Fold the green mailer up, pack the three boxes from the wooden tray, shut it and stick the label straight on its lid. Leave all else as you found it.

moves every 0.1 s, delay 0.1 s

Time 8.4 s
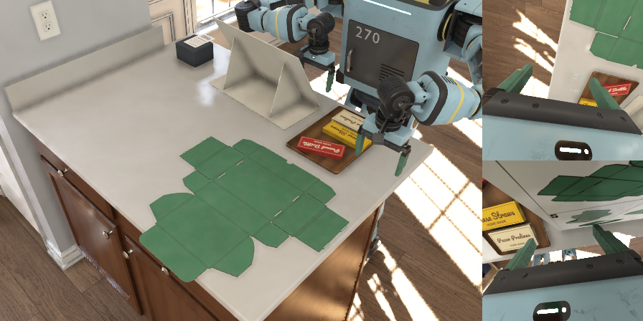C542 R566716591499600500427499568110e510676643 L593707477500600501428499569110e667666494

hold
B499501500
B498504499
B497507497
B495511495
B492515494
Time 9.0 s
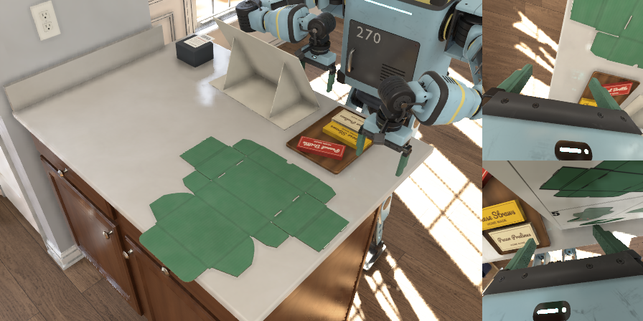C542 R567716591500600500427500569110e512676643 L594707477500600501428499570110e668666493

B490519494
B489522493
B488524491
B487527489
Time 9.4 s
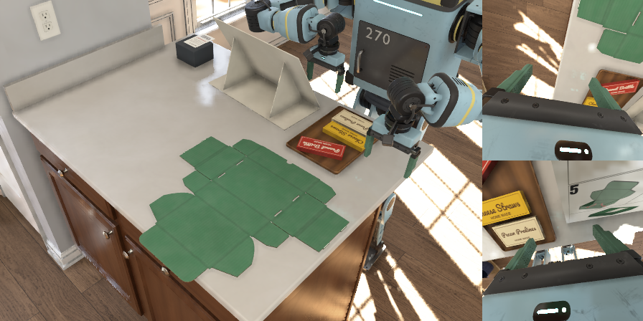C542 R575716590500600500429500570110e521676643 L600706475500600501430499571110e674666490

B485530489
B484532488
B483534488
B483536487
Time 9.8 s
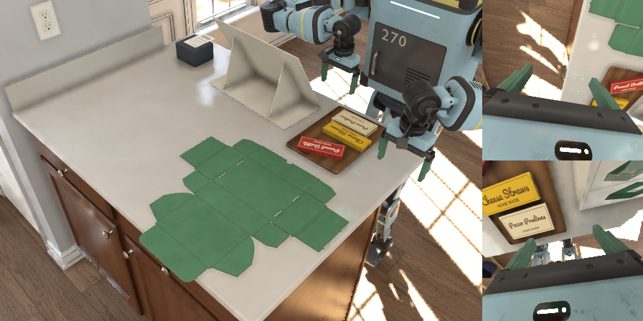C542 R588716588500600500431500573110e535676642 L609707472500600501432499573110e684666485

B482536486
B481537486
B481538486
B481539486
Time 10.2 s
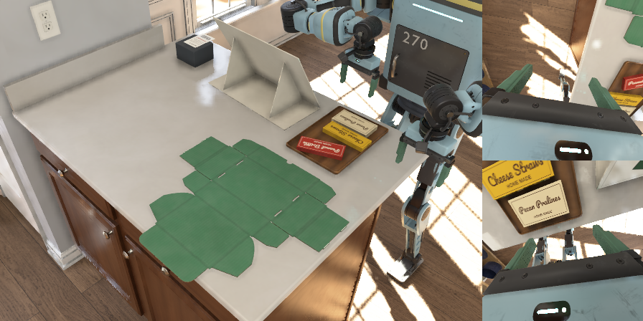C542 R604716584500600500434500575110e553676641 L620707468500600501435499576110e695666477

B481539486
B482538486
B482536486
B482535487
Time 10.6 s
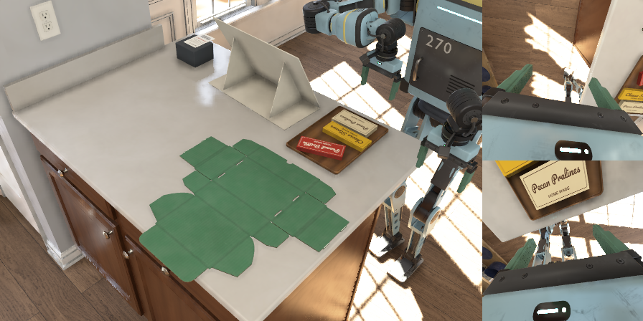C542 R621716580499600500438499578110e572676639 L631707463500600501439499579110e707666469

B483534488
B484532488
B486530489
B487527490
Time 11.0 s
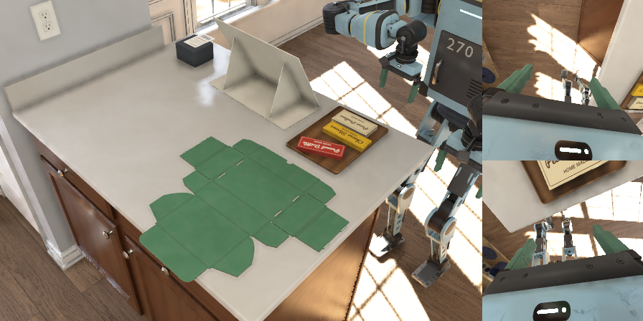C542 R635716575499600500441499581110e589676636 L641706458500600501442499581110e717666461

B488524491
B489521492
B491518493
B493514495
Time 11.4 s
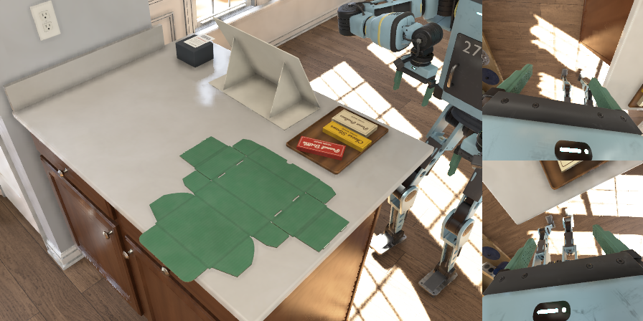C542 R645716572499600500443499582110e601676634 L648707454500600501444499583110e724666455

B494511496
B496507497
B498504498
hold
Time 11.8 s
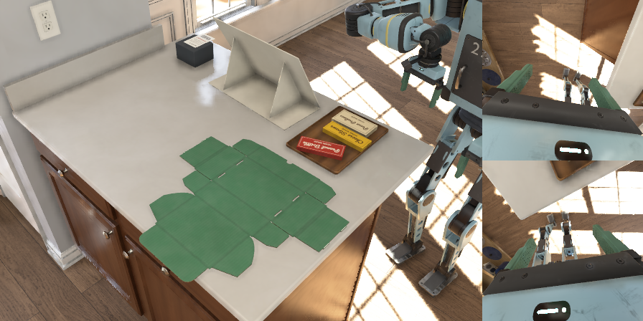C542 R650716570499600500444499583110e607676633 L651707452500600501445499584110e727666452

B502503499
B504506497
B505509494
B506511492
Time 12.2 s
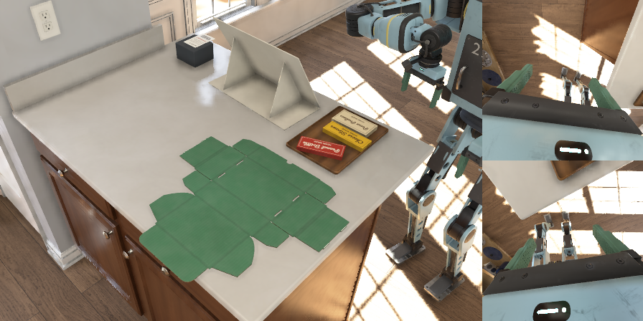C542 R650716569499600500445500583110e608676632 L651706452500600501446499584110e727666451

B507514491
B509517490
B511519488
B512521487
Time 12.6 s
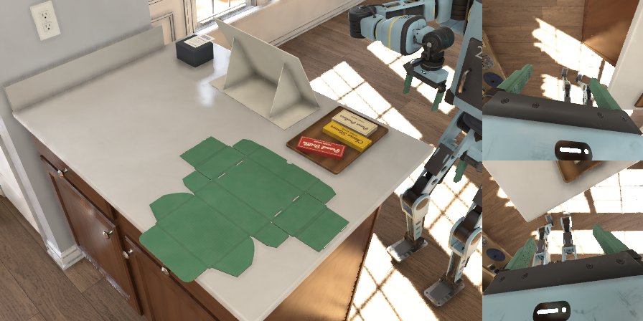C542 R651716564499600500447500585110e610676628 L648706447500600501448499585110e724666444

B513524485
B514526484
B516528482
B517530481
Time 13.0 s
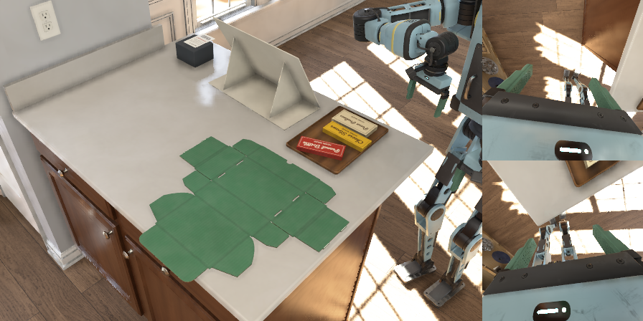C542 R651716556499600500451500587110e613676621 L643706439500600501452499588110e719666432

B518531480
B519533479
B520534478
B520536477
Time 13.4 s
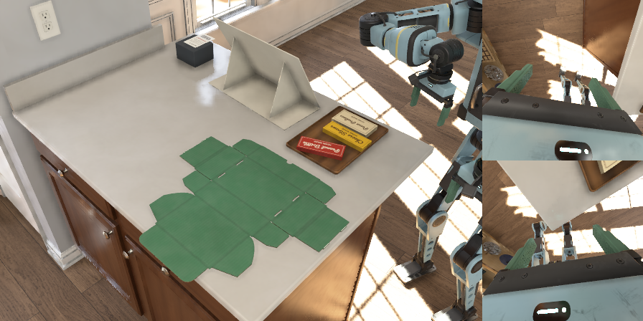C542 R650716544500600500456500590110e616676612 L635707428500600501457499590110e710666417

B521537477
B522537477
B522538476
B522538475
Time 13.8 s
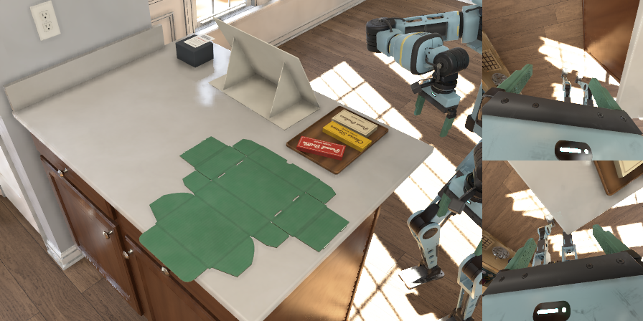C542 R649716531499600500463500593110e619676601 L625706416500600501464499593110e700666400

B522539475
B522539475
B522539475
B522539476
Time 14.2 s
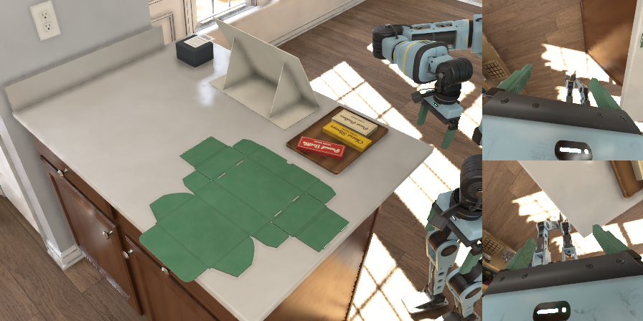C542 R646716517500600500470500595110e622676590 L614707404500600501471499596110e687666383

B522538476
B522537477
B521536477
B520535478
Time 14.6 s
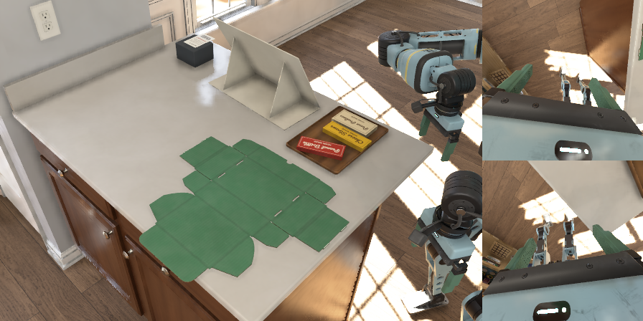C542 R642716504500600500477500597110e624676578 L602707394500600501478499598110e673666367

B519534478
B518532479
B517530481
B517529482
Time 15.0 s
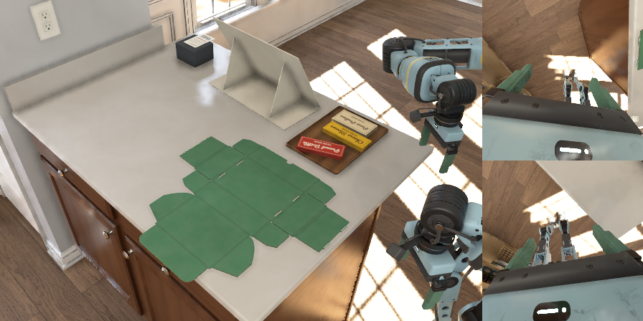C542 R638716492500600500484499599110e625676567 L591707385500600501485499599110e660666353

B516527483
B514525484
B513523485
B511521487
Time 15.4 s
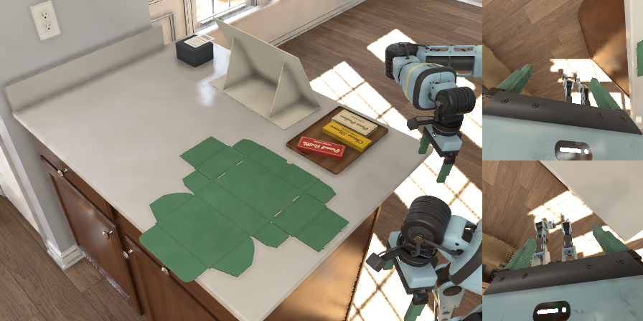C542 R634716483500600501489499599110e625676559 L581707378500600501490499599110e649666343

B510518489
B509515490
B507512492
B505510494
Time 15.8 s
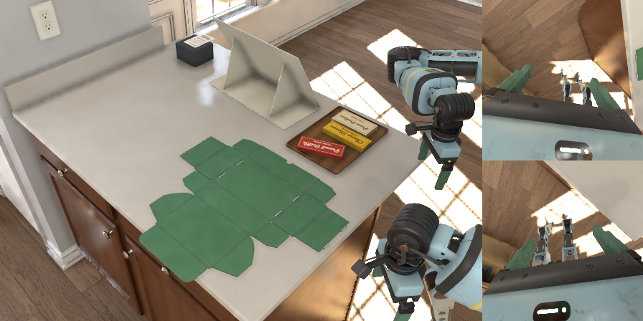C542 R631716477500600501492499600110e625676553 L574707374500600501493499600110e641666337

B504507496
B503505497
B502502498
B506504493
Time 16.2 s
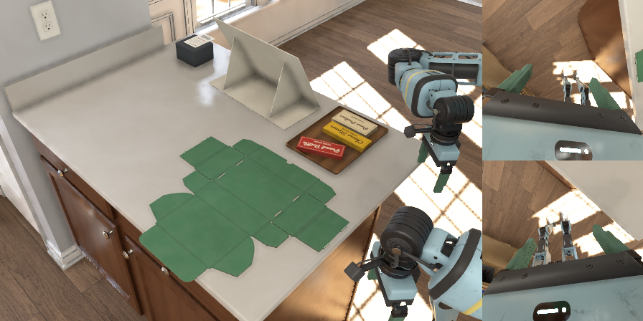C542 R630716475500600501494499600110e625676551 L572707373500600501495499600110e637666334

B515509483
B527515471
B538520461
B547524453
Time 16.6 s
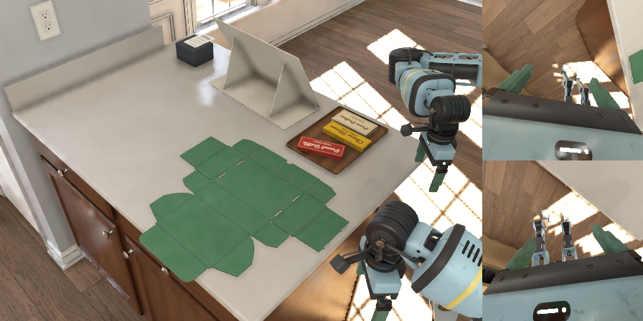C542 R626716475499600500499500600110e624676550 L563706376500600501500499600110e626666334

B553526446
B555527443
B555527443
B553527444
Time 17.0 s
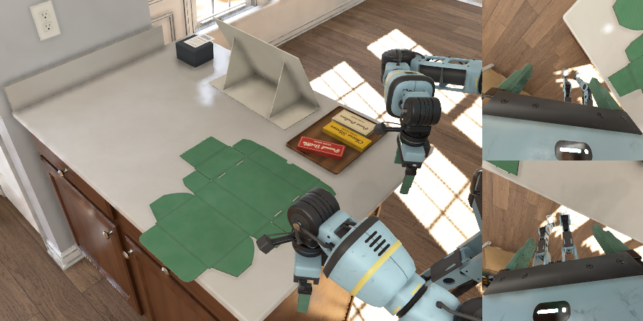C542 R608716474500600501515499599110e619676549 L530707386500600501516499599110e587666335

B548524450
B541521457
B531516467
B521511478
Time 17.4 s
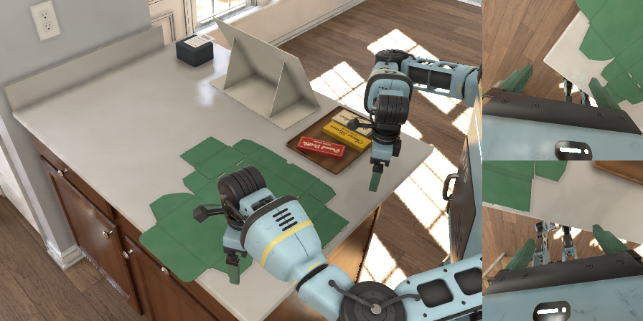C542 R592716476500600501530499595110e614676549 L501707402501600501531499595110e549666343

B509505490
hold
hold
hold
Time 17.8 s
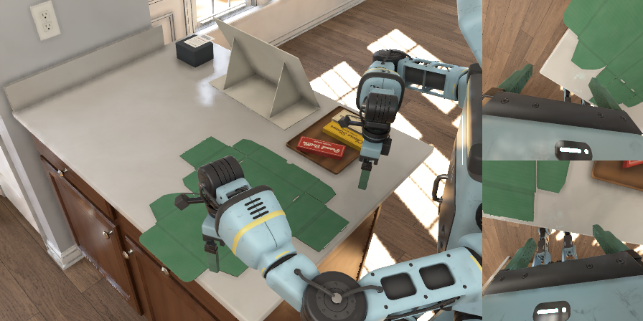C542 R588716478500600501534499594110e613676550 L494707407501600501535499594110e539666346

hold
hold
hold
hold
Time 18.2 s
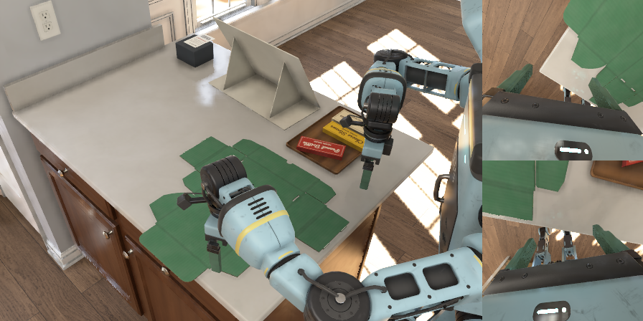C542 R588716478500600501534500594110e613676550 L495707407501600501535499594110e540666346

hold
R500499500 L500498500
Re494503501 Le496503498
R500498500e489507501 L500498500e493507497
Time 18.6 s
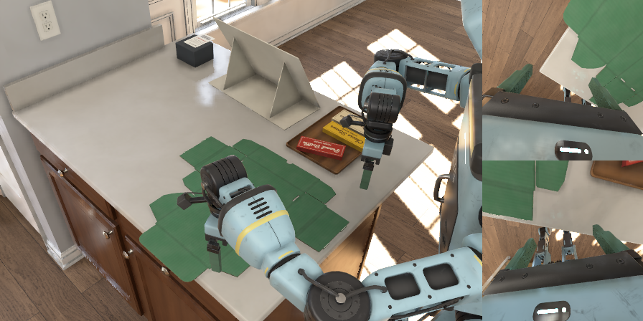C542 R588716478500600501534500594110e613676550 L495706407500600501535499594110e540666346

R500499500e485512501 L500501500500500500500e491512496
Re483511501 Le490510496
Re481514500 Le489514497
R499499500e479515500 Le489516498
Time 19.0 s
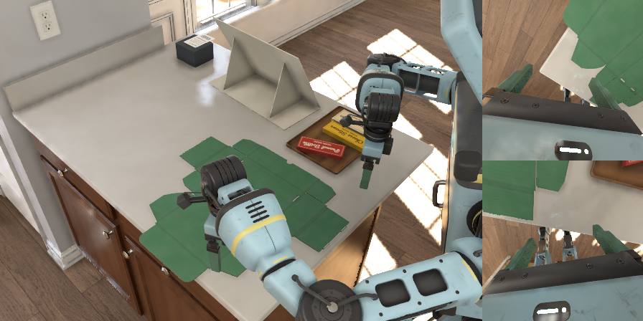C542 R588716478500600500534500594110e608680550 L495706407500600501535499594110e536671344

Re479513499 Le489516500
Re480513498 L500498500e490516501
Re482512498 Le491515502
Re485510498 L500499500e492514502
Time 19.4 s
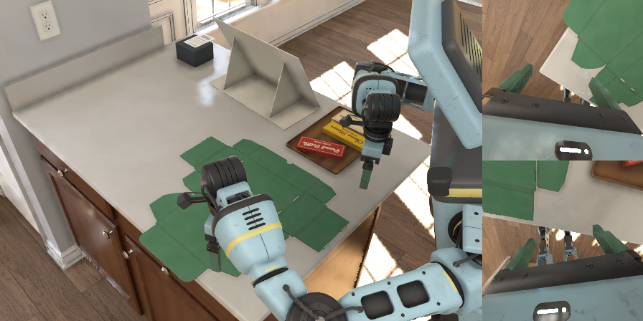C542 R588716478500600501533499594110e599687550 L495706407500600501535499594110e531678344

R500500500e488508498 L500501500e494512502
R500501500e491507499 Le495509502
Re494505499 L500501501
R500501500
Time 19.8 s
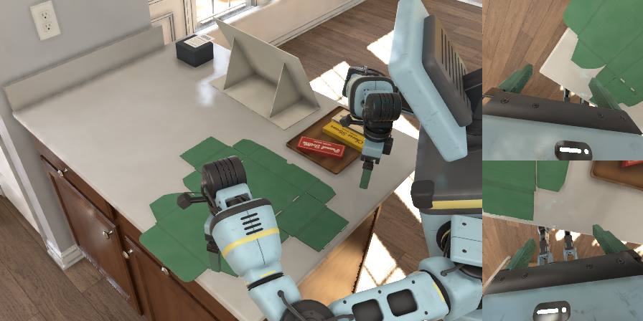C542 R588716478500600501533499594110e593690549 L495706407500600501535499594110e529683345

hold
hold
hold
hold
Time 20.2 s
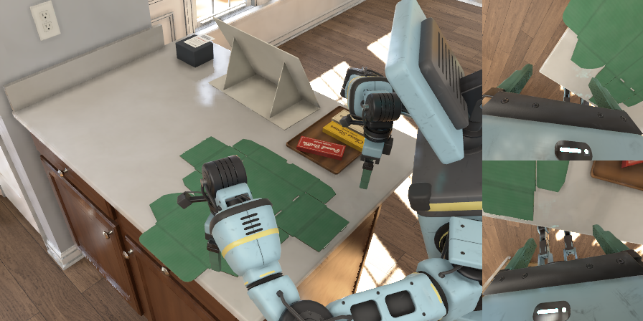C542 R589716478500600501533499594110e593691549 L495706407500600501535499594110e528684345

hold
R479507506500491500500e507495508 L514512511500487500478e500498497
R458513512500481500500e512487514 L527523522500474500460e501494496
R451515515500478500500e511482512 L532527526500471500461e500490498
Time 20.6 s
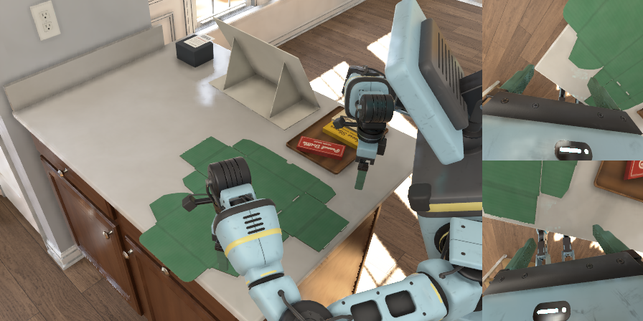C542 R582718479500600501524499597110e594690550 L499710410500600500522500598098e528683345

R450514516500478500500e506481507 L533526526501470500460e500488501
R450514515500478500500e501492501 L533526525501470499468e497496506
R449514515499477501500e496503496 L533526525501470499460e496506513
R450515515499477501500 L532527526500470500500e495511516
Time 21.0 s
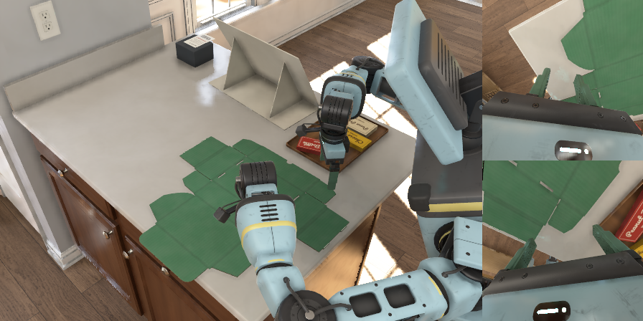C542 R561723486501600500491500600110e596684553 L513721421500600501477500597040e528680346

R451515515500478501500 L532527525500470500467e495512519
R451515514501478501500 L532526525501470500500e495513520
R450515514500478501500 L532528525501472500500e496514522
R450515515500478500500 L526532521500481500500
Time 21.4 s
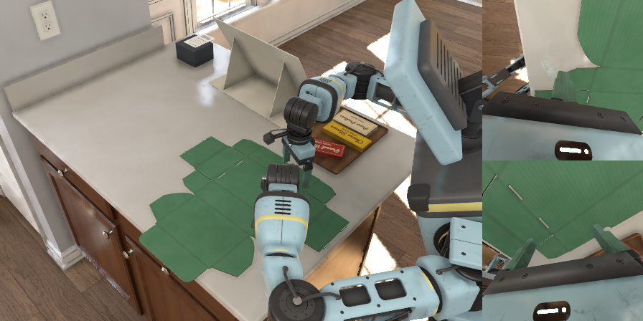C542 R539730492501600500458500591110e592687549 L528733432500600500437500577000e526685354

R450514515500478500500 L519534516500492499500
R450516514500479500500 L511529508501498499500
R451516513500482501500 L503517502
R458523511500489501500 L500509500
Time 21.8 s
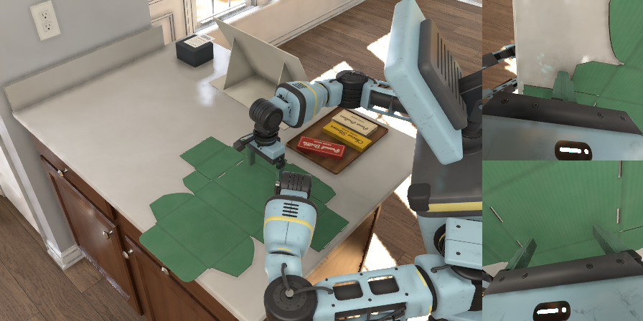C542 R517735499501600500432501574110e584688540 L534745438500600501427500569000e525692361

R467531510
R481526506
R493520502
R496520501 L501510500499500499500
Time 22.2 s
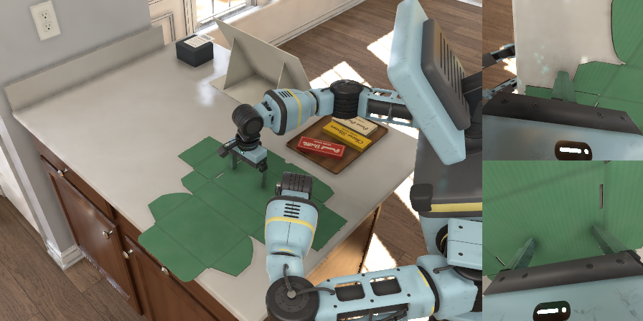C542 R506742502500600500428500569108e578691530 L534745438499600501427499569000e525693361

hold
hold
R497514501 L492506504
R496510501 L486503508499499498500
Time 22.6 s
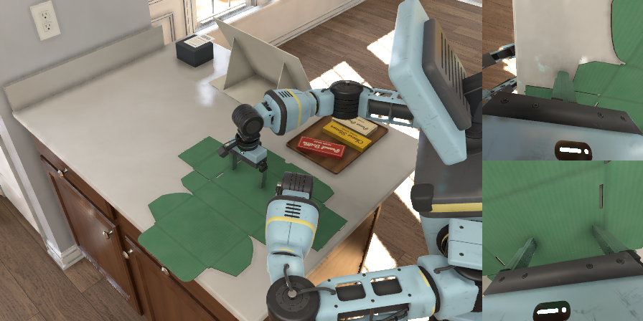C542 R506742502500600500428500569109e578691530 L534745438499600501427499569000e525693361

R496509501 L484499508
L491496504
L496491502
L496487503
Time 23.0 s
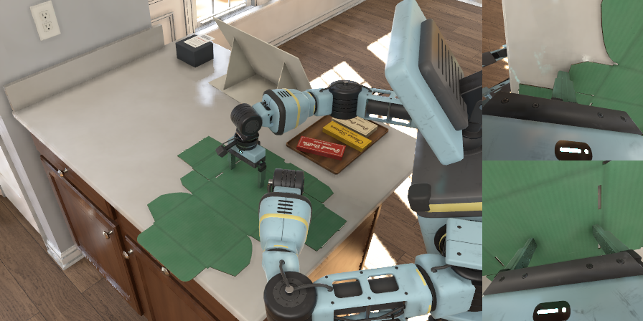C542 R505742502500600500428500569110e578691530 L531744440501600500427501568000e525692363

L495484504
L494483505e498487502
Re500500500 L492483507
L489483509
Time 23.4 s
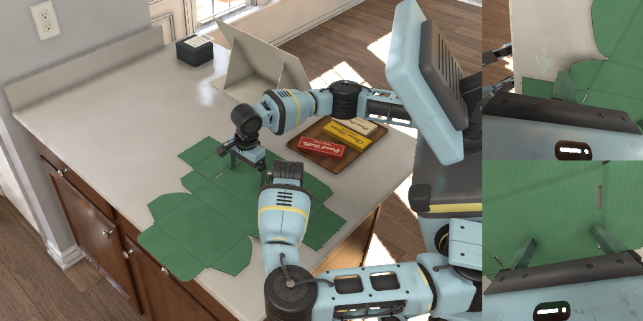C542 R505742502500600500428500569110e578691530 L530737441501600500427501568000e524689364

L486484512
L484487514501500501500
L479493518503500503500
L476501521505500504500
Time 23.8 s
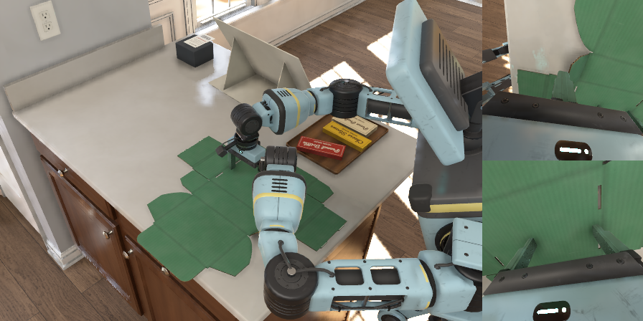C542 R505742502500600500428500569110e578690530 L525730446500600501427500568000e524684368

L477506520505500505500
L478510519505500506500
L480515518505500506500
L482519516506500506500
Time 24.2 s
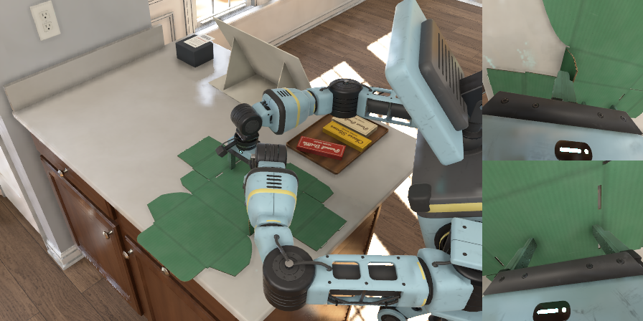C542 R505742502500600500428500569110e578690530 L515733454492599508427489567000e524686373

L486523512505500506500
L490524508504500504500
L494519505502500502500
L498510501
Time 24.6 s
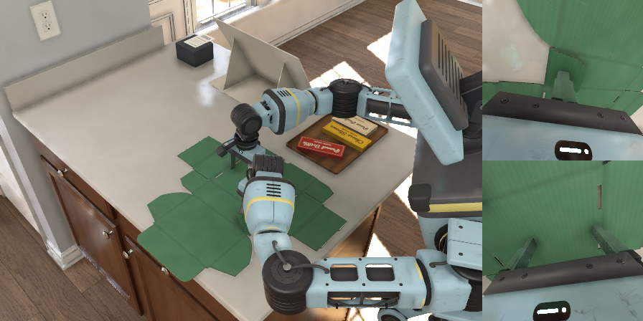C542 R505742502500600500428500569110e578690530 L510742459486598515428480566000e524691374

L502493497498500498500e499491501
L507479493495500494500
L512469489494500493500
L515466485494500493500
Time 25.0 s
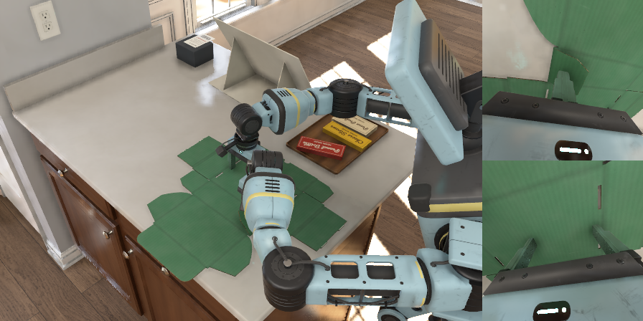C542 R505742502500600500428500569110e578690530 L513737457490599510427486567000e524689375

L511467486493500493500
L506471491493500493535
L503482497496500495500
L501496501
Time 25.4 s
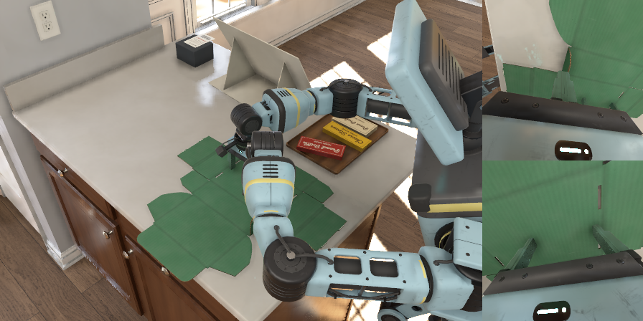C542 R505742502500600500428500569110e578690530 L517723452499600501427499568006e524682375

L500506502
L499513502
L498526501e500509499
L498536501500500500483
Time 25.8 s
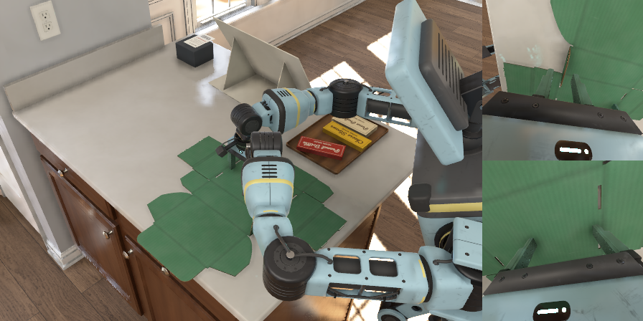C542 R505742502500600500428500569110e578690530 L517727453500600501427500568035e524682376

L499534500
L499527500
L499514500
hold
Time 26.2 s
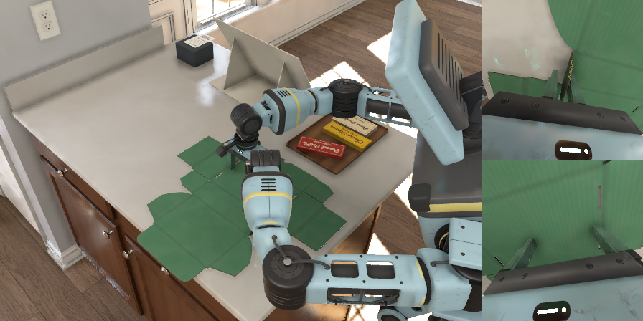C542 R505742502500600500428500569110e578690530 L517740452500600501427500568018e524689375

hold
L499501501500500500482
hold
hold
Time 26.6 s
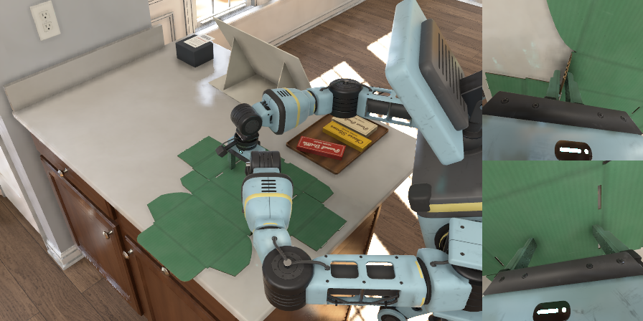C542 R505742502500600500428500569110e578690530 L517740453500600501427499568005e524689375

hold
hold
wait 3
R500488499500500499476
R500467500500502499460
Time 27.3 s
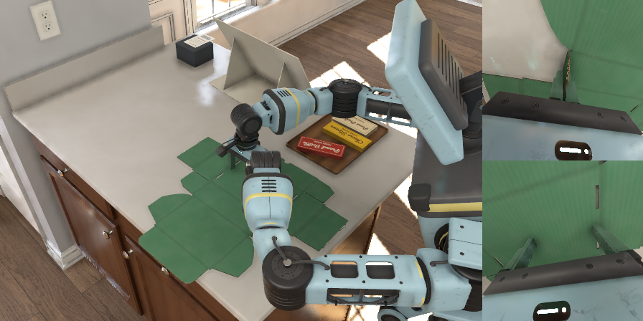C542 R505742502500600500428500569110e578690530 L517740453499600502427498568002e524689375

R501451499500511500460 L500501498
R506452499500520500500 L498501496499502500500
R520464502500524500500 L487501486499514500500
R536478504500525500500e520491532 L475501475499526500500
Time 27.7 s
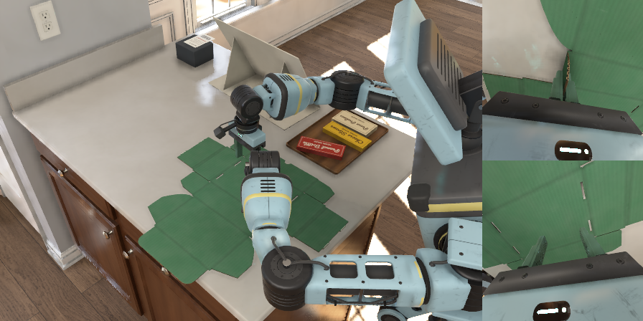C542 R507724502500600500439500580060e578682531 L517740452500600501427500569002e524689375

R545488506500526500500 L468501472499531500500
R549493505500526500500 L466501474499531500500
R550496506499525499500 L465501478500531500500
R549497506499525499500e532495530 L465501483500531500500e500495495
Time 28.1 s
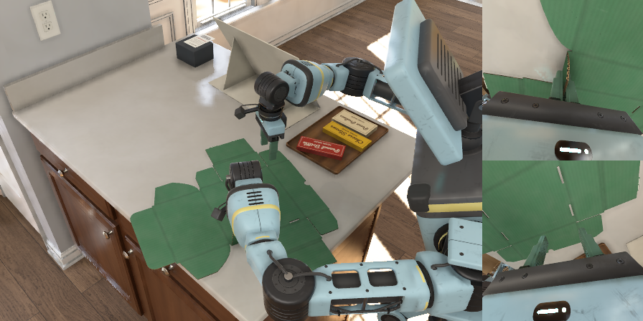C542 R525717504499600501474499597060e589680546 L504740441501600500464500593002e524688367

R549498505499526499500e534488528 L465501487500531500500e499494502
R550497505499525499500e534491526 L468501490499530501500
R551497506499525499500 L480501495500519501500
R547497505500524499500
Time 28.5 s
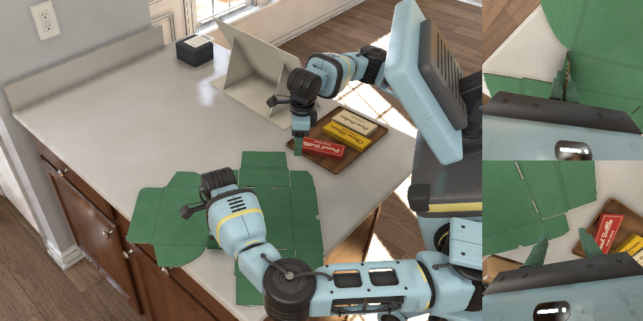C542 R546716507499600500512500599060e603677558 L489740435501600500510500600002e524687367

R529499503500515499500
R510500500
hold
R500501500
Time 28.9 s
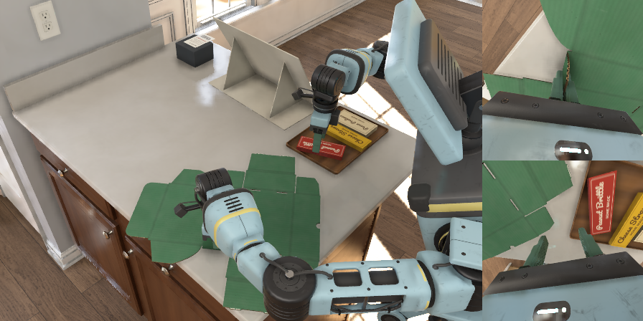C542 R559715508499600500535500594060e612677564 L487740435501600500515500599002e524687367

L500500500500500500520
L500497500
L500492500
L500481500
